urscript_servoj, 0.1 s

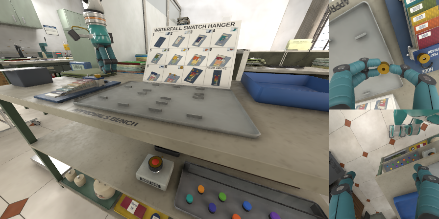R joints 116 94 -39 137 134 -107 -8, 286 -240 256, 0 -1 -100, 0 100 -1, 126, tips 0 -75 146, 12 74 147, -12 74 147. L joints 108 127 -94 116 -77 74 96, 340 515 71, 0 -1 -100, 7 100 -1, 16, tips 0 18 128, 12 -15 130, -12 -15 130. Torso joints 367. Base. Camera 161 61 138, 66 60 -45, 67 -74 0
servoj([2.0248, 1.6380, -0.6772, 2.3954, 2.3401, -1.8692, -0.1419]) # right
rq_move(0) # right
set_thumb([0.000, -0.075, 0.146]) # right
set_index([0.012, 0.074, 0.147]) # right
set_middle([-0.012, 0.074, 0.147]) # right
servoj([1.8844, 2.2229, -1.6412, 2.0316, -1.3397, 1.2927, 1.6835]) # left
rq_move(223) # left
set_thumb([0.000, 0.018, 0.128]) # left
set_index([0.012, -0.015, 0.130]) # left
set_middle([-0.012, -0.015, 0.130]) # left
set_torso([0.367])
set_base([0.000, 0.000, 0.0000])

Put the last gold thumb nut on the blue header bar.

servoj([2.0261, 1.6375, -0.6766, 2.3941, 2.3408, -1.8708, -0.1415]) # right
servoj([1.8532, 2.2455, -1.6552, 1.9172, -1.3121, 1.2870, 1.8927]) # left
rq_move(254) # left
set_thumb([0.000, 0.013, 0.126]) # left
set_index([0.012, -0.012, 0.128]) # left
set_middle([-0.012, -0.011, 0.128]) # left
